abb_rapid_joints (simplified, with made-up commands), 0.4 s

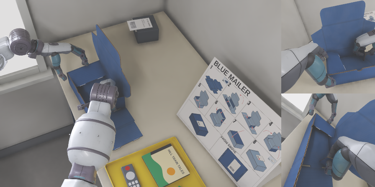R joints 44 19 -43 90 39 -60 -23, 724 36 35, 23 -4 -97, 50 87 8, 0, tips 23 40 132, 29 58 133, 9 57 78. L joints 18 35 -10 108 40 -54 25, 671 254 86, 18 -39 -90, -98 -2 -19, 90, tips 21 -4 153, 29 -116 154, 6 -112 155. Torso joints 553. Base. Camera 300 -715 1141, 38 50 -77, 80 -61 0
T_ROB_R: MoveAbsJ [44.3,18.5,-43.4,89.7,38.9,-59.7,-22.7], v10, fine, tool0;
T_ROB_R: g_MoveTo 0.0;
T_ROB_R: Set_thumb [22.7,39.9,131.9];
T_ROB_R: Set_index [29.2,58.3,133.0];
T_ROB_R: Set_middle [8.7,56.6,77.9];
T_ROB_L: MoveAbsJ [18.1,34.9,-10.3,108.1,40.2,-53.9,25.3], v10, fine, tool0;
T_ROB_L: g_MoveTo 89.9;
T_ROB_L: Set_thumb [21.2,-4.1,153.1];
T_ROB_L: Set_index [28.8,-116.3,154.2];
T_ROB_L: Set_middle [5.7,-112.5,154.8];
Set_torso [553.4];
Set_base [0.0,0.0,0.0];

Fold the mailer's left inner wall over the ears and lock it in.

T_ROB_R: MoveAbsJ [44.2,18.5,-43.5,89.4,38.9,-59.4,-23.0], v10, fine, tool0;
T_ROB_R: Set_thumb [25.8,54.7,125.2];
T_ROB_R: Set_index [31.2,46.4,124.2];
T_ROB_R: Set_middle [8.7,56.2,78.9];
T_ROB_L: MoveAbsJ [19.7,38.0,-11.9,105.7,49.0,-52.2,17.7], v40, fine, tool0;
T_ROB_L: g_MoveTo 89.7;
T_ROB_L: Set_thumb [21.4,-3.6,153.1];
T_ROB_L: Set_index [30.8,-111.7,155.1];
T_ROB_L: Set_middle [5.7,-112.6,154.6];
